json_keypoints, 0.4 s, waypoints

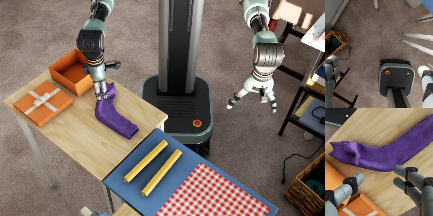R 465 -293 108, -1 0 -100, 96 27 -1, 48, tips 0 -33 145, 12 32 147, -12 32 147. L 544 237 142, 0 0 -100, 0 -100 0, 126, tips 0 75 145, 12 -74 147, -12 -74 147. Base. Camera 1325 -50 1078, -63 -1 -78, -3 100 1
{"right": {"points": [465.9, -292.7, 228.3, 432.6, -302.2, 108.5, 497.8, -283.6, 108.1], "thumb": [0.0, -32.9, 145.3], "index": [11.5, 32.1, 146.8], "middle": [-11.5, 32.0, 146.7]}, "left": {"points": [544.0, 237.4, 262.1, 543.7, 164.4, 142.0, 543.7, 310.5, 142.1], "thumb": [0.0, 75.1, 145.4], "index": [11.5, -74.1, 146.5], "middle": [-11.5, -74.1, 146.5]}, "base": [0.0, 0.0, 0.000]}

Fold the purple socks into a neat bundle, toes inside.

{"right": {"points": [465.8, -288.4, 141.8, 432.4, -298.0, 22.0, 497.9, -279.3, 21.6], "thumb": [0.0, -33.2, 145.4], "index": [11.5, 32.3, 146.7], "middle": [-11.5, 32.2, 146.7]}, "left": {"points": [543.8, 237.4, 262.2, 543.7, 164.5, 142.1, 543.7, 310.6, 142.2]}, "base": [0.0, 0.1, 0.000]}
